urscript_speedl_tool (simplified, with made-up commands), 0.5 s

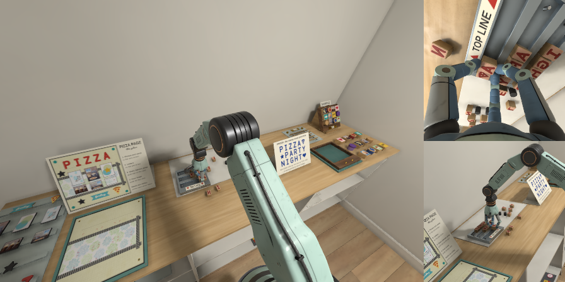R -67 682 537, -1 100 2, -26 -2 97, 20, tips 0 -35 146, 9 4 146, -7 6 146. Base. Camera 736, 0 62 79, 100 0 0

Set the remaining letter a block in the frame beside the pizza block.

speedl(in_tool([-0.005, -0.001, 0.015, 0.00, 0.00, 0.00]), a=5)
rq_move(246)
set_thumb([0.000, 0.000, 0.000])
set_index([0.000, 0.000, 0.000])
set_middle([0.000, 0.000, 0.000])
set_base([0.000, 0.000, 0.000])
